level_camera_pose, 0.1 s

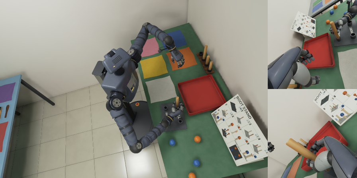R 78 1371 657, 12 0 99, 99 0 -12, 17, tips 17 31 124, 23 62 125, 7 62 125, -10 43 56, -22 42 51. L 104 1216 938, 1 100 1, -59 0 81, 50, tips 14 -14 124, 21 -79 126, 4 -79 125, -12 -80 122, -28 -82 110. Base. Camera 1489, -18 84 51, 98 21 0
R519843414512500599599500488017t500500500i500500500m500500500r500500500l500500500 L526804485501600501441500581050t500500500i500500500m500500500r500500500l500500500 B500500500

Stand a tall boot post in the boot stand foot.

R519843414512500599599500488002t500525491i498489496m499487494l501499501 L526804485500600501441500581050i500500499
